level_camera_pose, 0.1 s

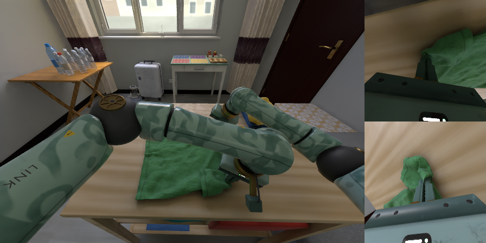R 153 396 453, -29 90 32, 87 39 -31, 3. L 158 396 195, -3 98 21, -91 -12 41, 4. Base. Head 0 39. Camera 424, 0 63 78, 100 0 0
R538599363471590532587539469003 L539599299497598521409488541004 B500500500 E500500

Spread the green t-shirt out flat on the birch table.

R538599363471590533587539469000 L539599298497598520409489541000
